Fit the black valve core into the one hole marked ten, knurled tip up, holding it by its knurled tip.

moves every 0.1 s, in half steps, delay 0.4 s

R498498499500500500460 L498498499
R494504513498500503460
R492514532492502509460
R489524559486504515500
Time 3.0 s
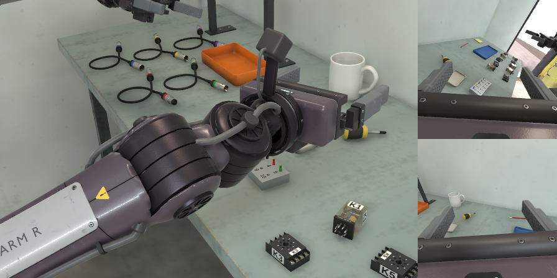C532 R534576403564510576577495436110e421592328 L479590523576507436441466427110e352582543

R485536582480504521460 L497500501
R483544593475506525460
R479546595475506525460
R479546588478506524460e603474516
R480546579478506524466e604488538
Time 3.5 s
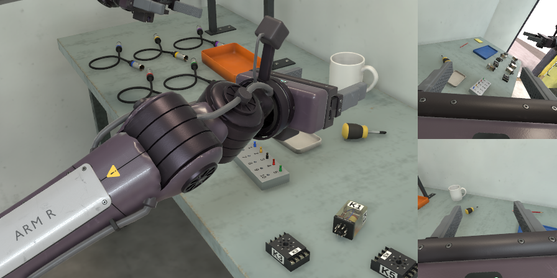C532 R533580413564521574576497435076e425591327 L479589523576507436441466427110e352582543

R482548576478504524500e597512571
R481554580478504524500e589528599
R479560583477504526500e582530619
R480562582475506525500e571524628
R479566581475504525500e563508626
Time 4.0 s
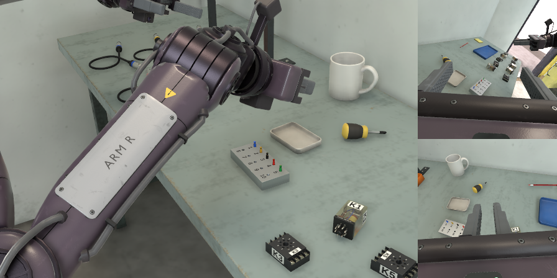C532 R528593438559551562572500431013e450585330 L479590523576507436441465427110e352582543

R478572574477504526500e562482606
R480578563477506526500e558464589
R482586552477506526500e549458581
R482588541478504524500e538460572
R488580523480504521500e521476562
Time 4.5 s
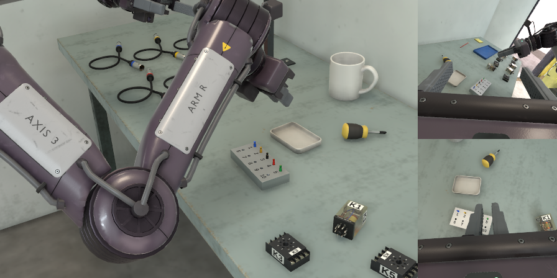C532 R523612461546576545569501428013e471591361 L479590524576507436441465427110e352582543

R494566510485504517500e506492551
R493548503490502513500
R494532499493502507500
hold
R499502497
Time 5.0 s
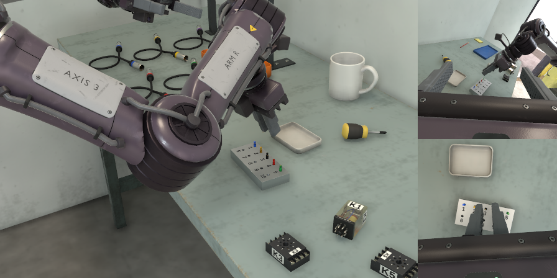C532 R520635472529592525565500424013e482582382 L479590524576507436441465427110e351582543

hold
hold
hold
hold
R498496496
hold
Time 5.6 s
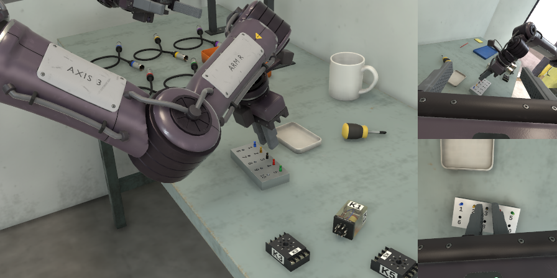C532 R519641473525595520564500423013e482582387 L479590524576507436441465427110e351582543

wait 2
R494508494499500502500
R490516494
R491520495
R498518496
R499514497502500501500
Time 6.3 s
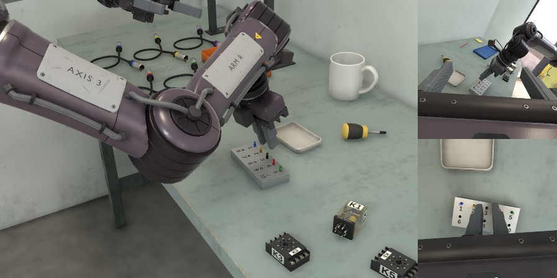C532 R519641472525595520564500423013e482582387 L479590524576507436441465427110e351582543

R498510499
R499506497
R499502497
hold
R497500498
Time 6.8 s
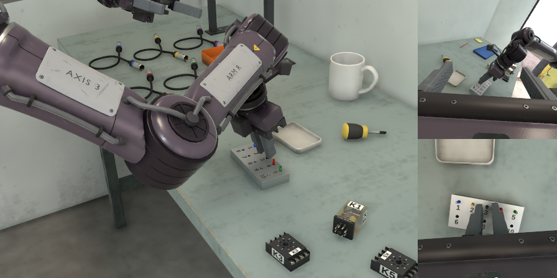C532 R518646472524595520564500423013e481584386 L479590524576507436441465427110e351582543

hold
hold
hold
R500500500500500500495
hold
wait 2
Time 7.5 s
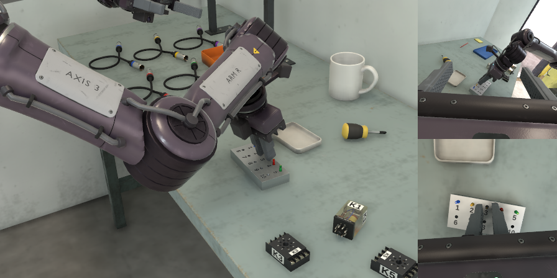C532 R518647472524595521564500423013e481584385 L479590524576507436441465427110e351582543

hold
R498498496500500500497
hold
hold
hold
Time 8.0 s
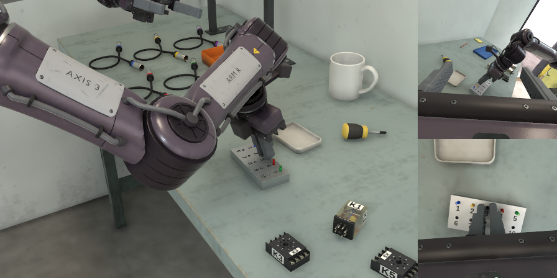C532 R518647472524595520564500423007e481584386 L479590524576507436441465427110e351582543

R499500497500500500497
hold
hold
R499498497500498500504
hold
R499494497
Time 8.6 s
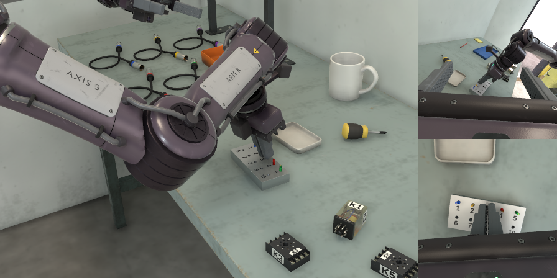C532 R518647472524595520564500423002e481584386 L479590524576507436441465427110e351582543

R499490497
R499484497
R498478499
R496472495
R495468490e509486496
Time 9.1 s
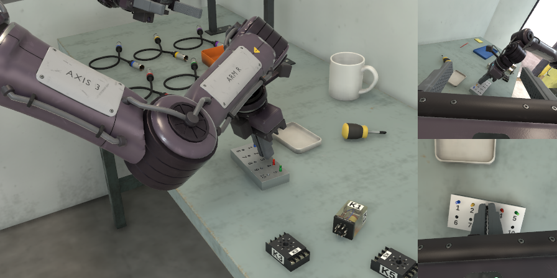C532 R518647472524595520565500424003e481584386 L479590524576507436441465427110e351582543

R491472469e516476474
R491480450e518470452
R499496445500500500500e515472448
R505510454e509478459
R506516471e501492475
